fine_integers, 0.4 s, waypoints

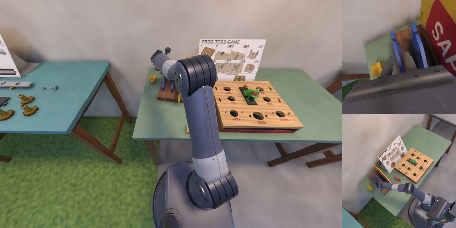R 735 186 108, 70 -13 -71, -17 -98 0, 34. Base. Head 0 53. Camera 16 154 561, 60 0 -80, 0 -100 0
73530,18593,10819,28269,-2443,11731,3366,0,0,0,-2,9260

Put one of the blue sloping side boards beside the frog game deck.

74661,18393,9566,28261,-2437,11776,3366,-1,0,0,-105,9197
